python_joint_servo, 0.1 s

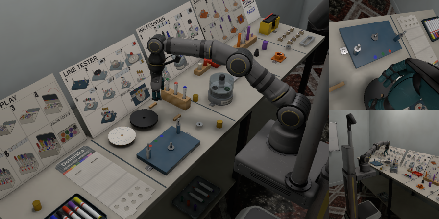R joints -11 49 16 45 -1 88 -89, 549 164 1003, 15 -42 -89, -31 84 -45, 34, tips 13 16 105, 20 62 105, 5 63 105. Torso joints 531. Base. Camera -266 1132 1920, 50 -61 -62, -78 -63 -1
arm.servo_j([-0.184, 0.858, 0.277, 0.777, -0.026, 1.527, -1.548])
arm.gripper.move(0.034)
arm.move_thumb(0.013, 0.016, 0.105)
arm.move_index(0.020, 0.062, 0.105)
arm.move_middle(0.005, 0.063, 0.105)
torso.move(0.531)
base.move(0.000, 0.000, 0.000)

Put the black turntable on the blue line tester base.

arm.servo_j([-0.321, 1.014, 0.288, 0.660, -0.161, 1.512, -1.829])
arm.move_index(0.020, 0.063, 0.105)
